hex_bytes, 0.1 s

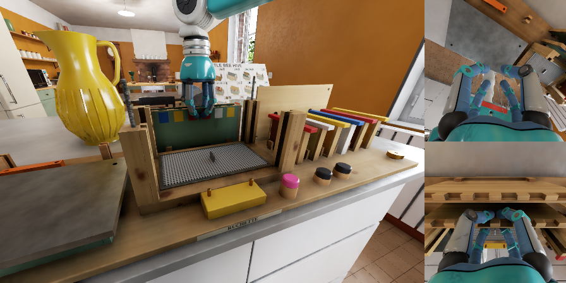R -34 93 388, 0 100 0, 90 0 -43, 11, tips 0 -11 122, 12 0 122, 0 13 123, -13 0 122. L -258 -51 175, -1 100 1, -7 -1 100, 30, tips 0 22 123, 22 0 123, 0 -22 123, -22 0 123. Base. Head -17 24. Camera 208, 0 41 91, 100 0 0

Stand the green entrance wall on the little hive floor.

7F3804735800800800FFF800800800800800800800800800800800800800800800800800800C28800800800800800800800800800800800800800800800800800
